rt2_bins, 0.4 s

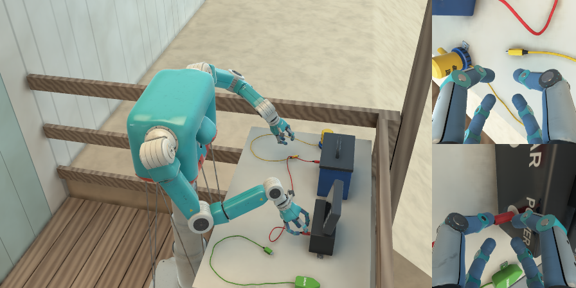R 526 -169 79, 55 -2 -84, 54 -75 38, 32, tips 0 -25 123, 21 0 122, 0 21 122, -24 0 123. L 419 355 113, 49 19 -85, -28 -89 -36, 35, tips 0 24 123, 24 0 123, 0 -24 123, -24 0 123. Base. Camera 524 -1410 1395, -20 78 -60, 98 22 -4

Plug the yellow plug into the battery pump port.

0 99 89 163 128 133 128 187 128 128 128 129 128 129 128 128 128 128 128 128 122 129 109 129 123 153 185 128 128 128 128 128 128 128 128 128 128 128 128 128 128 128
